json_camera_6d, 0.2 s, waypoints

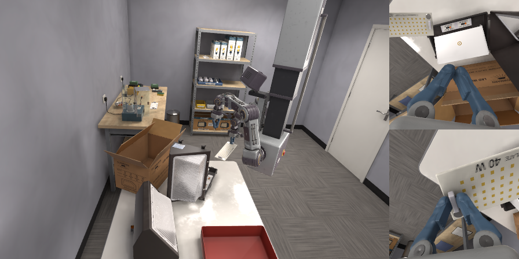R 299 100 1815, -8 89 44, -55 33 -77, 7. L 139 -23 1502, -8 90 44, -74 24 -63, 0. Base. Camera 1123, 8 -90 -44
{"right": {"position": [0.299, 0.100, 1.815], "rotation": [0.834, 0.301, -0.462, -0.546, 0.335, -0.768], "gripper": 0.007}, "left": {"position": [0.139, -0.023, 1.502], "rotation": [0.667, 0.376, -0.644, -0.741, 0.238, -0.628], "gripper": 0.000}, "base": [0.000, 0.000, 0.000]}

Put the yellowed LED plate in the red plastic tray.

{"right": {"position": [0.299, 0.100, 1.815], "rotation": [0.834, 0.301, -0.462, -0.546, 0.329, -0.771], "gripper": 0.000}, "left": {"position": [0.139, -0.023, 1.502], "rotation": [0.667, 0.374, -0.644, -0.740, 0.238, -0.629], "gripper": 0.001}, "base": [-0.001, 0.001, 0.003]}
